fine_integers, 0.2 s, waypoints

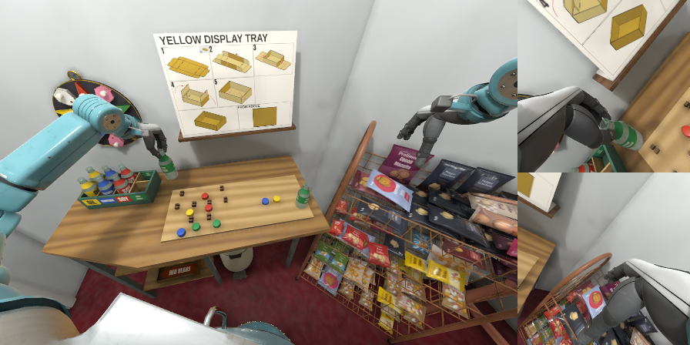R 565 -253 339, 0 0 -100, 100 0 0, 96, tips 15 -12 123, 21 106 124, 4 106 125. L 498 481 225, 3 1 -100, -97 -26 -3, 15, tips 16 -32 124, 22 -62 125, 4 -60 125. Base. Camera 123 22 595, 69 19 -70, 26 -96 0
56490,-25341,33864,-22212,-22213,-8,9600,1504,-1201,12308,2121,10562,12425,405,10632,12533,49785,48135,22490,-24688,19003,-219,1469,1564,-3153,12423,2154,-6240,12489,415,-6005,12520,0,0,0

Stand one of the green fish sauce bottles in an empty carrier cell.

56506,-25364,33817,-22216,-22211,6,9600,1500,-1198,12309,2123,10560,12426,403,10630,12534,49654,53660,22493,-25047,18460,-282,43,1684,-4505,12034,2089,-5420,12217,435,-5578,12331,5,30,3
